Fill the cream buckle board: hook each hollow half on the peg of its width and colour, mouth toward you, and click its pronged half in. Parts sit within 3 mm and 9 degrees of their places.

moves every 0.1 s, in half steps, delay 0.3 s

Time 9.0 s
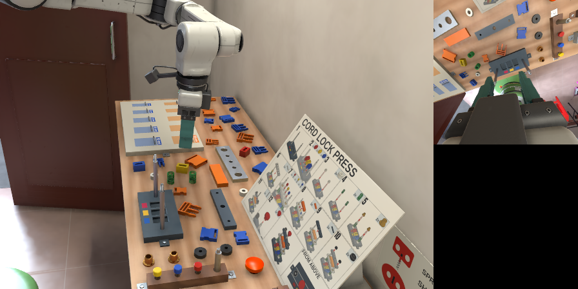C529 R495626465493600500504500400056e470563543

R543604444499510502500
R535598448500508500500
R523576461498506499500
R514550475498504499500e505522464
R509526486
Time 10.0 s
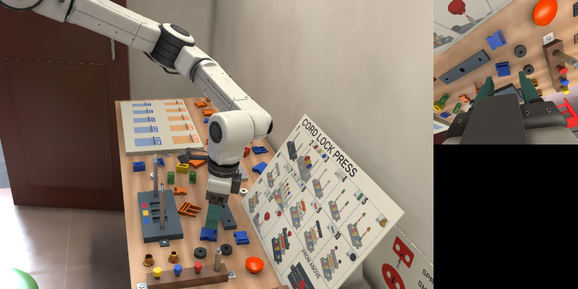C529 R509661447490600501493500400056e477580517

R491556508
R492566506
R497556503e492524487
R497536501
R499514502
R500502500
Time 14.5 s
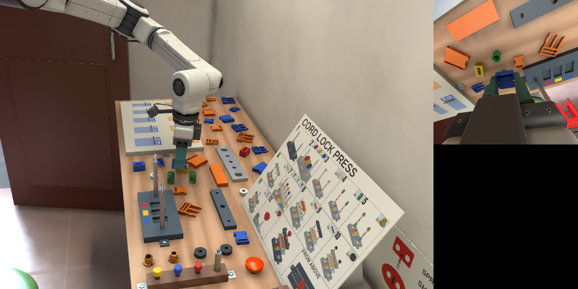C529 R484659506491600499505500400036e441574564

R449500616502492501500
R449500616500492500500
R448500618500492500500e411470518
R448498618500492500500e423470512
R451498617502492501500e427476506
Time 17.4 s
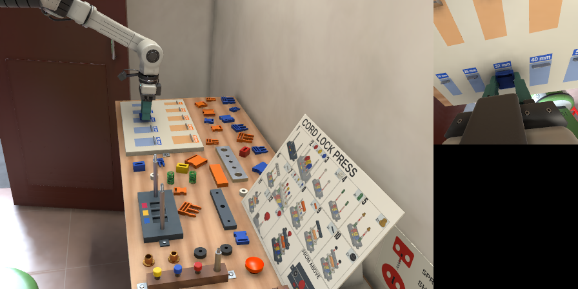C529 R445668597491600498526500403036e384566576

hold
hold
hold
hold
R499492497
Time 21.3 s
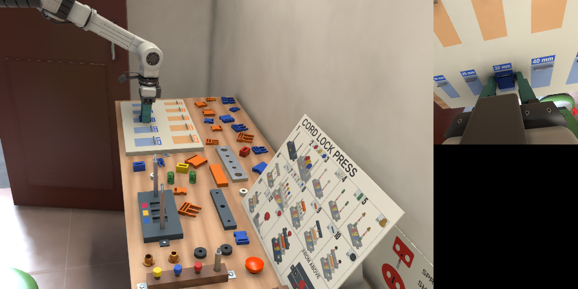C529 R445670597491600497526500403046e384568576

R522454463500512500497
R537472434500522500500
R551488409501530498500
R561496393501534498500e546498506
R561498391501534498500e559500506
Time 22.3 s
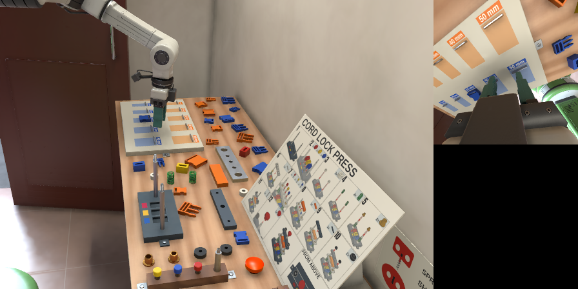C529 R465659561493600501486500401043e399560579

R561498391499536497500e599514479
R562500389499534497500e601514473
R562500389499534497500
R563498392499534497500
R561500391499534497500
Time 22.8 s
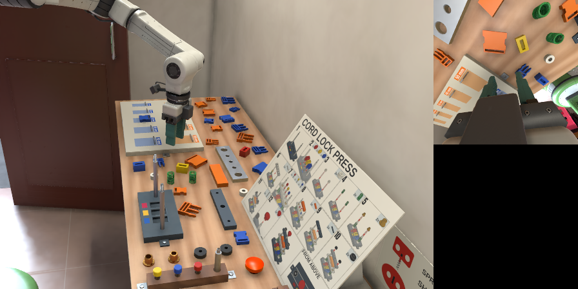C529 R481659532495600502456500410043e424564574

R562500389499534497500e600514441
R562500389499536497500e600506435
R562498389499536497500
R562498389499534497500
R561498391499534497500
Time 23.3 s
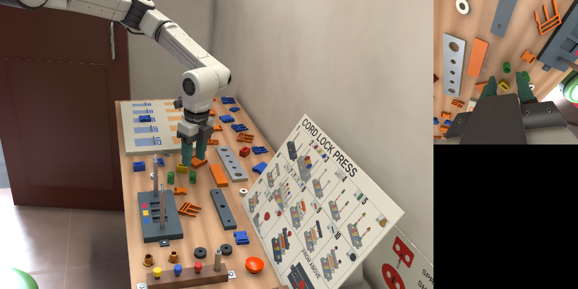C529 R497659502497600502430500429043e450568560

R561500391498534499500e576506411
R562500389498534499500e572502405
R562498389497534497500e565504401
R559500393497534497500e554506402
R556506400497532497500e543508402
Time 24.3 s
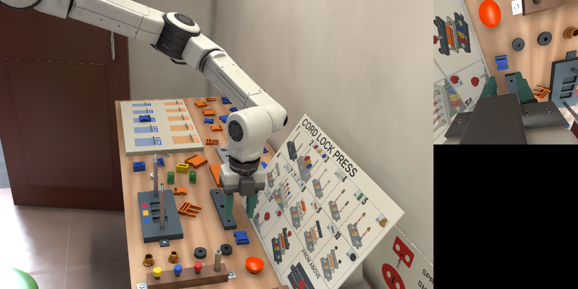C529 R526664450499600500402499479043e481575512

R499512502
R499502502
R500500500
hold
hold
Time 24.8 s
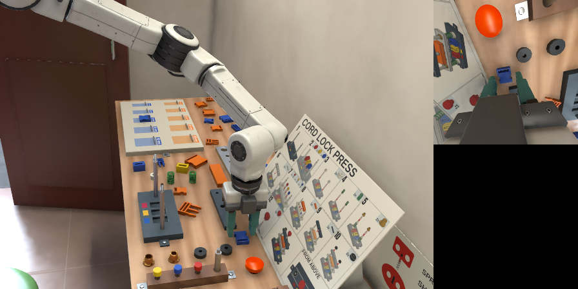C529 R527671448500600500402500480043e480579508

R502514501
R503526499500500500481
R503522499
R503508499
hold
hold
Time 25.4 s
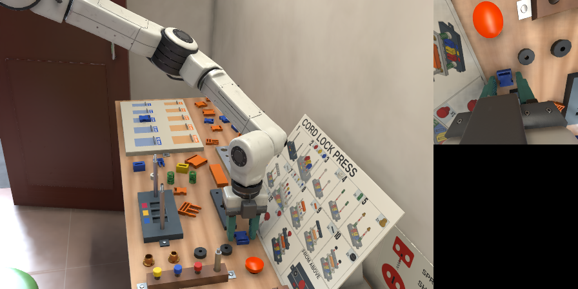C529 R527675448500600500402500480043e480580507

hold
hold
hold
R500498500500500500494
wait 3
R500474500
R497448501e510466522
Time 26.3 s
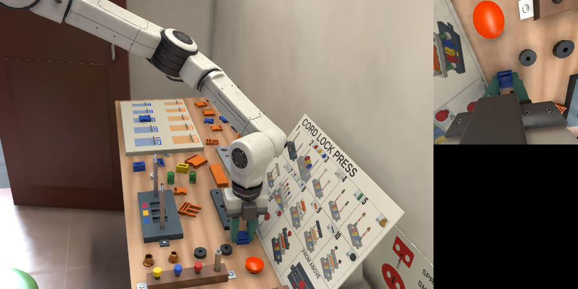C529 R528675448500600500402500480030e480581506

R495430511500498500500
R486432525500494500500
R473450554500484500500
R455472582499476502500e471482594
R445490602499472502500e454488607
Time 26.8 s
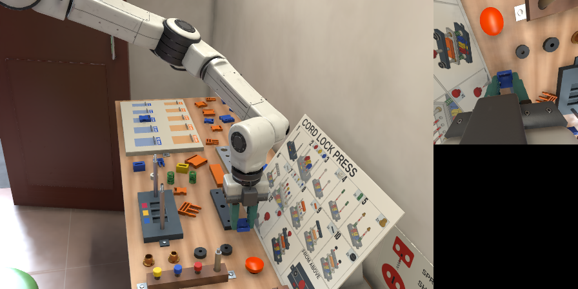C529 R526662451501600500402501478030e481574514

R440496611499470502500e443492608
R438500612499468502500e434494603
R439500613502468501500
R439500613502468501500
R439500613499468502500e412492586
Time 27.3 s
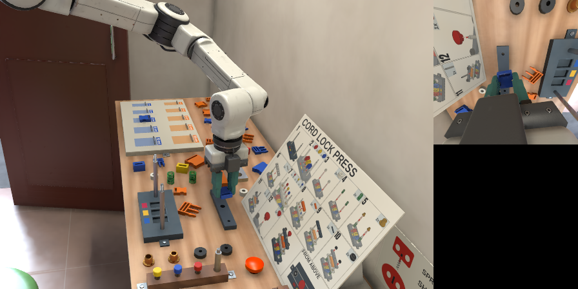C529 R513659477500600499411500454030e469570541

R438500612499468502500e408488580
R439500613500468500500e404486573
R439500613500468500500e400486565
R439500613502468501500e399484556
R439500613502470501500e397484547
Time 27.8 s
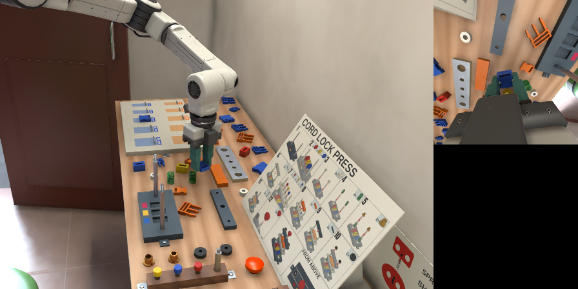C529 R498659504500600500426500432030e450569560

R439500613499470502500e397480541
R439500613499468502500
R439500613500468500500
R439500613500468500500
R439500613500468500500e408486511
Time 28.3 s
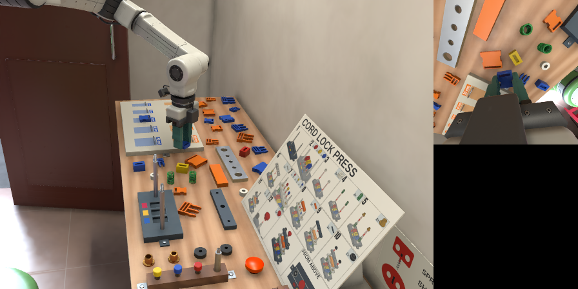C529 R481659537500600500451500413030e418564576

R440500611502468501500e420482507
R439498613502468501500e424486501
R439498613500468500500e425490498
R439500613500468500500e435498494
R439500613500470500500e445498493
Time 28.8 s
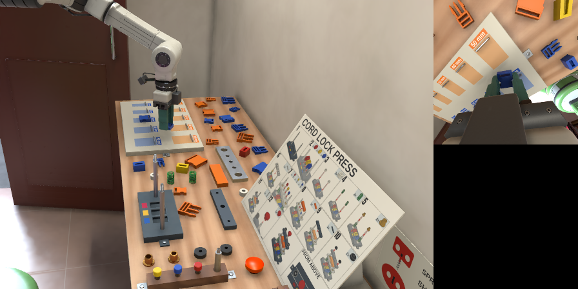C529 R465659567500600500479500402030e394560579

R439500613500470500500e454500492
R439498613502468501500e463502492
R441502609502468501500e473510492
R447512596502472501500e487516494
R457524579500478500500e498524493
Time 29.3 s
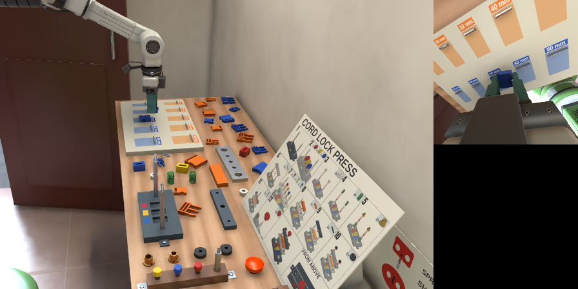C529 R449659597500600500508500400030e380560577

R474536549500486500500e508530494
R488538524e511528493
R498526508502498501500e508516496
R499510502
hold
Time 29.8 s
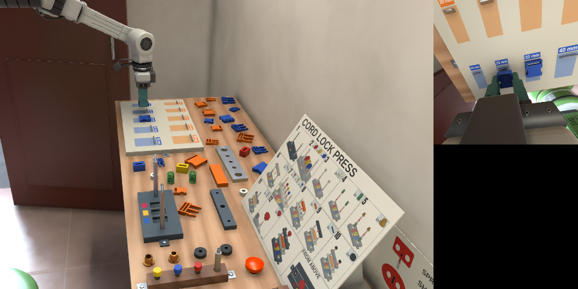C529 R440666615500600499525499403030e380567575

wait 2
R500500500
R500504500
R500508500
R501508498
R501508498
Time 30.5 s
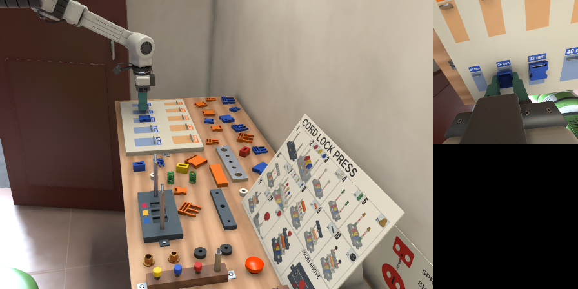C529 R440667615500600500525500403030e380567575

R500508500
R500510500
R500508500
R500506500
hold
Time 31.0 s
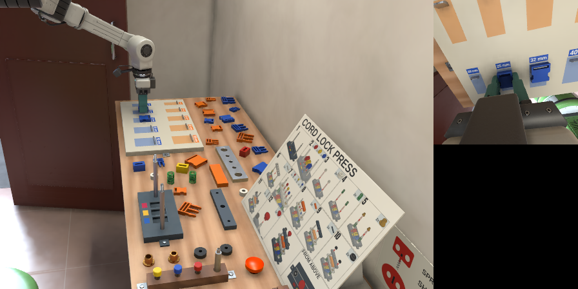C529 R440670615500600500525500403030e381569575

hold
R500500500500500500510
hold
hold
hold
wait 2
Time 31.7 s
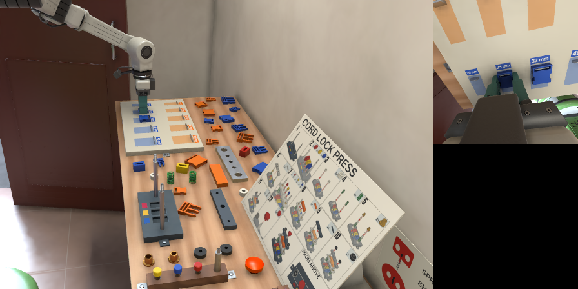C529 R440671615500600500525500403035e381570575

R501476498500500500509
R507454498
R530452493
R558468482e536476513
R592484472
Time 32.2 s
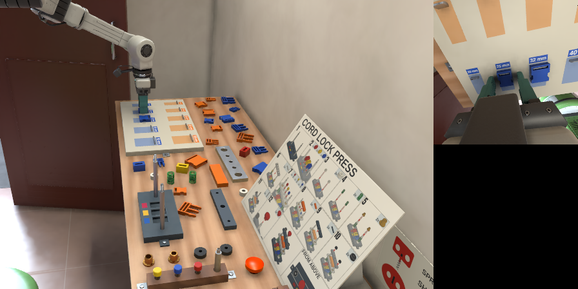C529 R440666615500600500525500403049e380567575

R613494468
R625500464
R626500464e604508497
R627500462e610506490
R626498464e610508482
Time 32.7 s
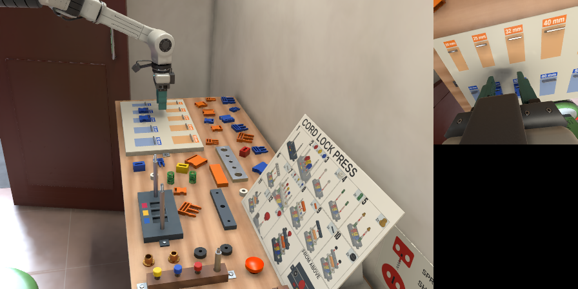C529 R464662608500600500525500403049e398566577

R625498464e613512473
R620502464e612514464
R604514470e606520456
R581528477
R548538488
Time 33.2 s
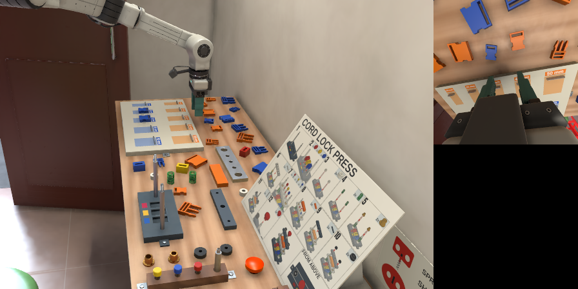C529 R497662598499600500525500403049e428569571

R521540494
R504528499
R502512501
hold
R500500500
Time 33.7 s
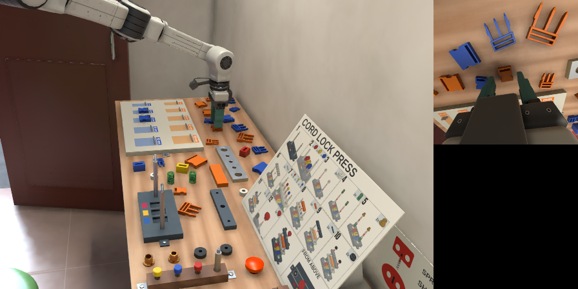C529 R509671594499600500525500403049e443576561

hold
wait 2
R492502498500496500500
R487506496500494500500
R490514497
R497518497500498500476
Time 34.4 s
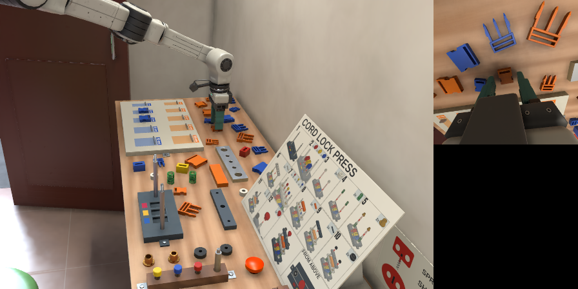C529 R509671594500600500526500403049e443576561

R498516499
R500508500
hold
hold
hold
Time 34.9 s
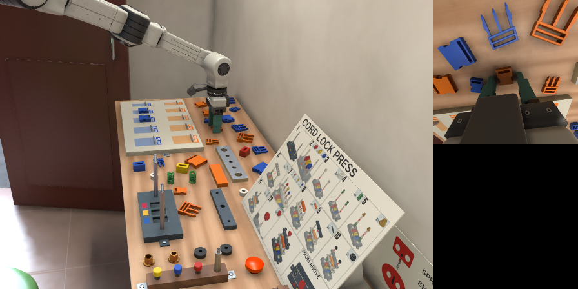C529 R507675594500600500528500404038e442579560

hold
R500498500500500500494
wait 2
R500478500
R497454501
R489442507
R479446514
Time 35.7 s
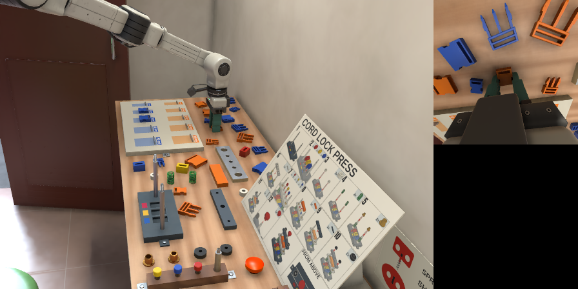C529 R508674594500600500528500404030e442578561

R455462530500502500500e451468535
R433478548
R414492559498502499500
R409498564
R404500566500502500500
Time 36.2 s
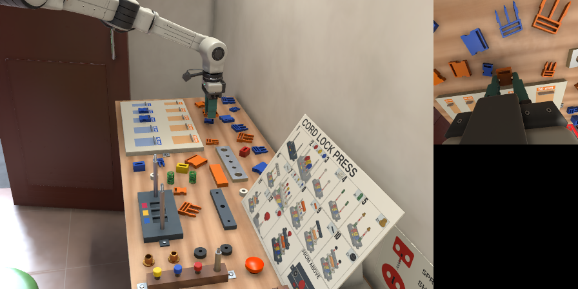C529 R499662600500600501528501404030e430569571

R406500565e440494517
R414506561499502502500
R427512553
R452520533
R476524518
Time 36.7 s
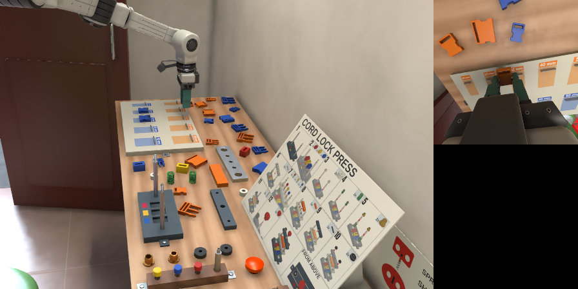C529 R475662618500600500526500403030e413569575

R491520508
hold
R500502500
hold
hold
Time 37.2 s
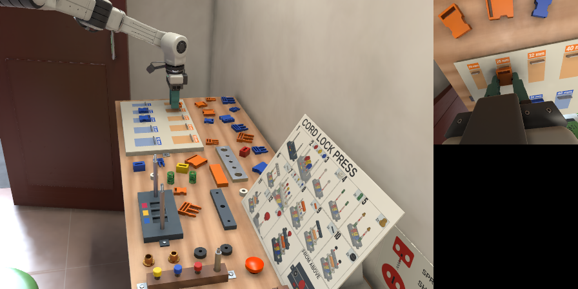C529 R468667623499600499526500403030e412573574

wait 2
R501502498
R501504498
R501508498501502498500
R500508500
R498510499500500500500
R500508500
R500508500
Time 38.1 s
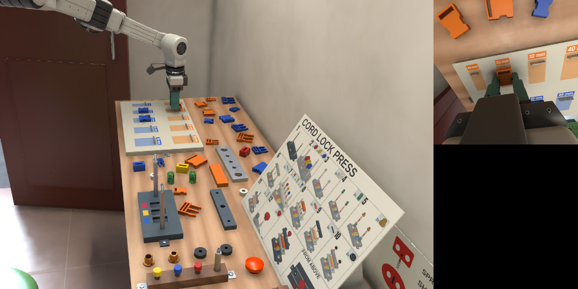C529 R468669622500600500525500403030e412574574

R500506500
hold
hold
R500500500
hold
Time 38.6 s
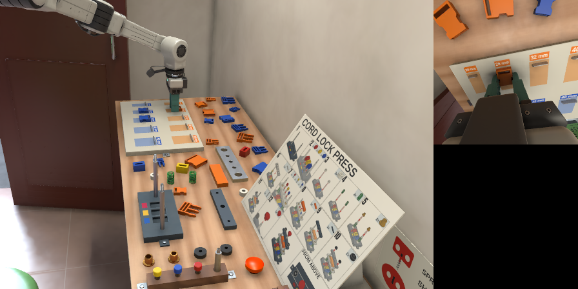C529 R468671623500600500525500403030e414575573

R500500500500500500510
hold
hold
hold
hold
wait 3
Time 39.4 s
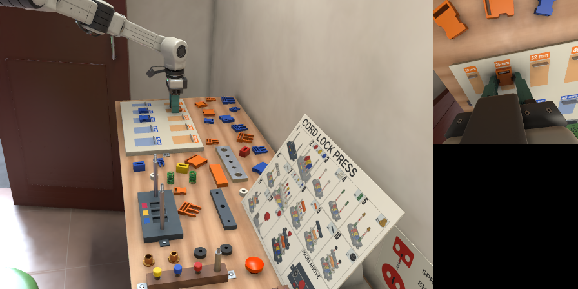C529 R468671623500600500525500403040e414575573

R501476498500500500504
R502454494
R514452475500502500500
R530468451500506500500e486470512
R549484423500510500500e500476508
R562494404500510500500e513482504
R569500394500512500500
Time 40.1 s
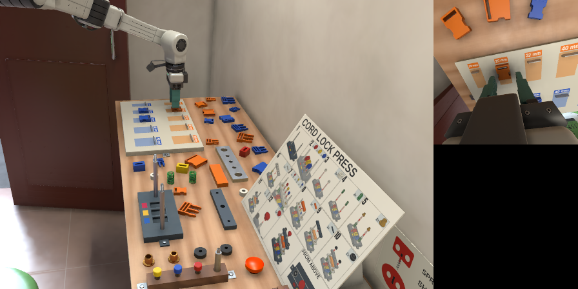C529 R470663619500600500524500403044e409569576

R569498394500512500500
R568500391498512499500
R568500391498512499500e551496491
R566502397500512500500e560494488
R561502406500510500500
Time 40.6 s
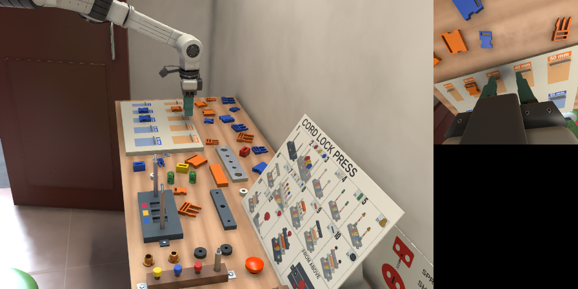C529 R487662593500600500514500401044e416567575

R546508428500508500500
R528512456
R513510479498502499500
R505504491
R501500498
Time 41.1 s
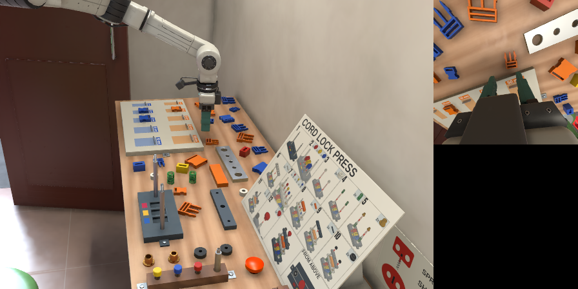C529 R501663570500600501505501400044e428568572

hold
hold
R500522500
R501542498
R501550498
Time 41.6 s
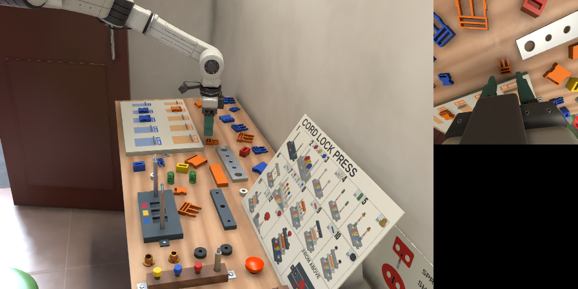C529 R502664568500600500505500400044e429568571

R500542500502498501478e512520487
R501526498
R501510498
hold
hold
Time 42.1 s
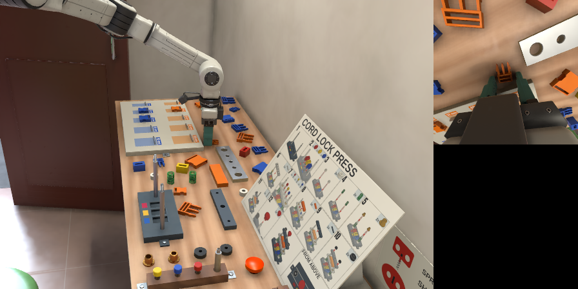C529 R503674568500600500505500400044e431574568

R500498500
hold
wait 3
R500474500500500500490
R497450501
R489438513
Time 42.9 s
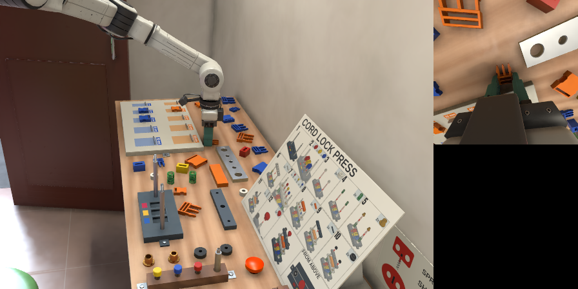C529 R503675568500600500506500400030e431575568

R475446526498498499500
R453464550498494499500e446472525
R434484571500490500500e438482523
R421496586500490500500e429490520
R415498591500490500500e426496515
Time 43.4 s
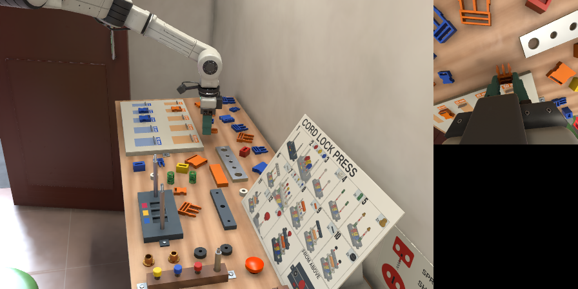C529 R500664570500600500506500400029e426568572

R412498594500490500500e429496511
R414500593500488500500
R414500593502488501500
R415500591502490501500
R421504586500492500500e463506499
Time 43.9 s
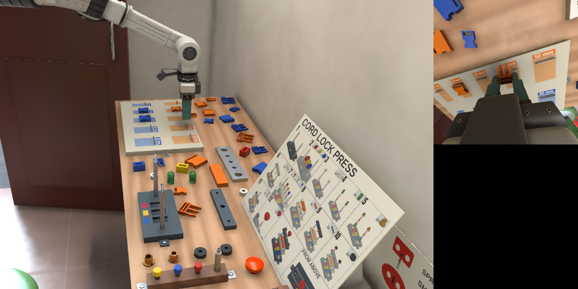C529 R480662592500600500515500401029e408565577

R431510575500492500500e479508500
R453520550500494500500
R475528526502496501500
R491522510
hold
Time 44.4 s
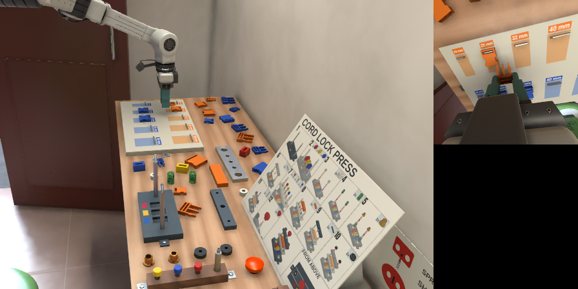C529 R458663617500600500524500403029e396568577

hold
R500500500
hold
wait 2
R500510500
R502522501
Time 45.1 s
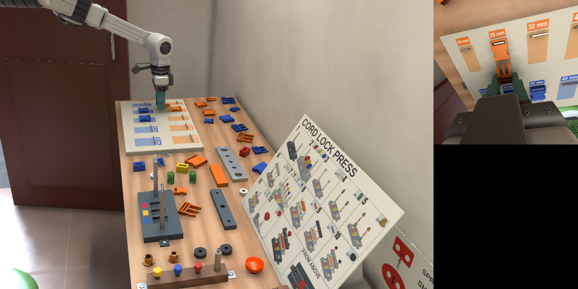C529 R456667619500600501526501403029e396570576

R511520504
R521510507500500500500
R527502506
R527502506
R525498508
R519498506
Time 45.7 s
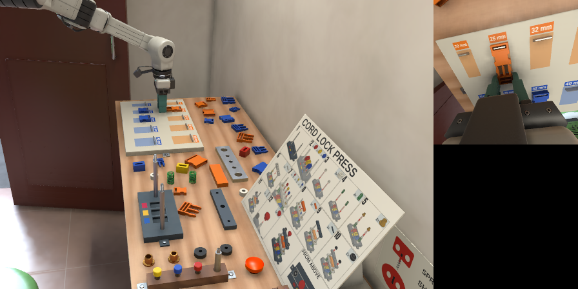C529 R458671620500600500526500403029e402573575

R504498501
R494498498
R492498500
hold
hold
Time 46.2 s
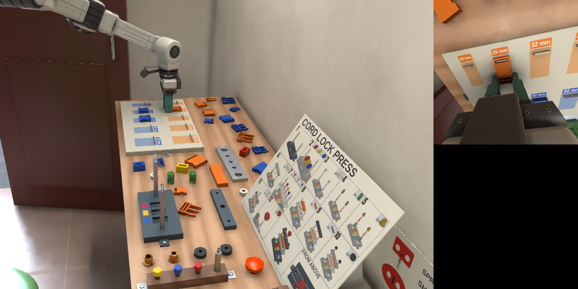C529 R462671621500600500525500403029e406574574

R498500499499500502510
R501500498
hold
hold
hold
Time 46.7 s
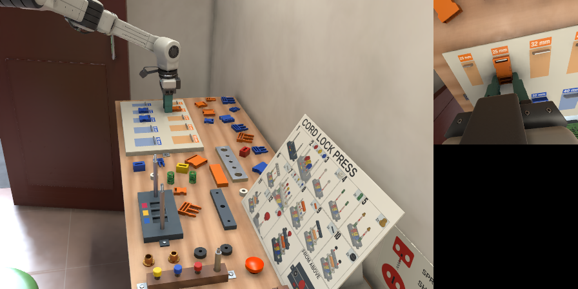C529 R462671621500600500525500403029e405574574

hold
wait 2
R500476500500500500532
R503454497
R516450484500504500500e484462512
R532464464500510500500e499468510
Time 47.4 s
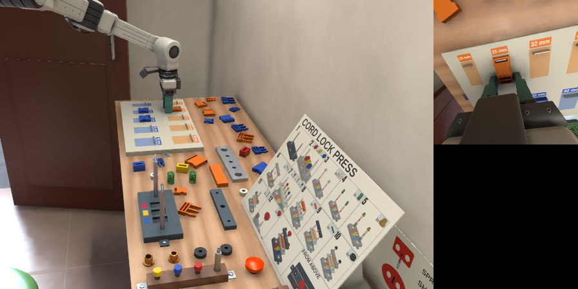C529 R462669621499600500525500403039e405573575

R554480441500518500500e517476507
R573492422498524499500
R582500411498528499500
R582498411500528500500
R582498411500528500500e555494492
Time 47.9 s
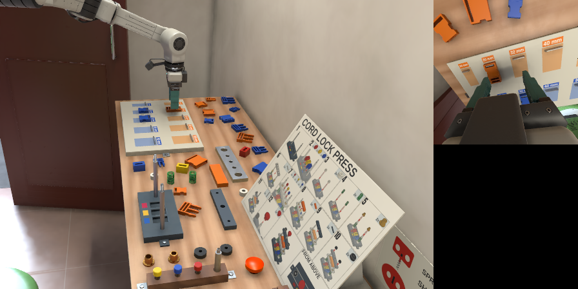C529 R473661609500600500514500401071e406566577

R582500411500528500500e564496489
R582500411500528500500e570500484
R583500409500528500500e569502480
R583498409498528499500e575504475
R583498409498528499500e577506470
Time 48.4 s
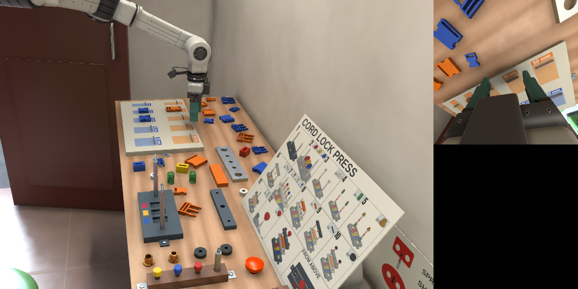C529 R495661586500600500488500401071e422566574

R584498411500526500500e577506463
R584500411501526498500e580506458
R583500409501528498500e582506452
R583500409500528500500e581508443
R583498409500528500500e583510436
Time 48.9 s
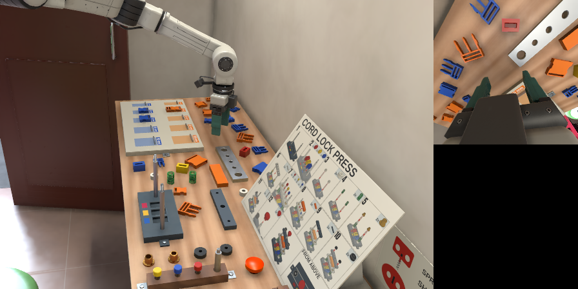C529 R514661564500600500466500406071e438567568

R582498412500528500500e577508430
R579498416501526498500e573506427
R573500422501524498500
R555498440500518500500
R535500461500512500500
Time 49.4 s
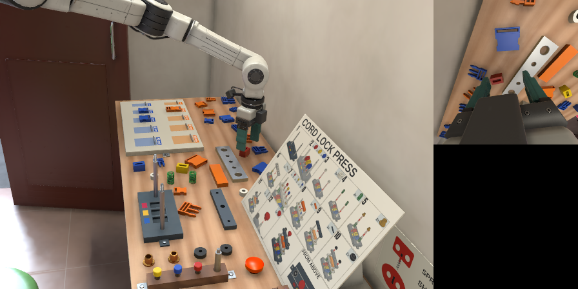C529 R538661538500600500441500419071e463569548

R519498481
R507500492
hold
hold
hold
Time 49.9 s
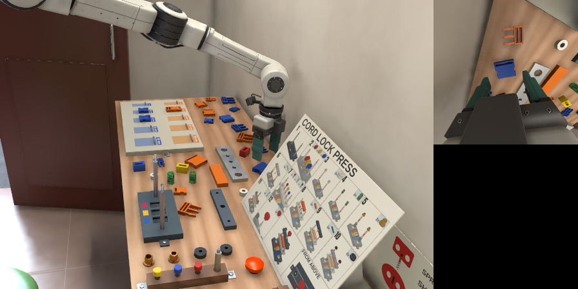C529 R547661528500600500434500425071e471571537

R499526502
R501554503
R501566498500498500500
R500554500500498500476
R500534500
R500514500
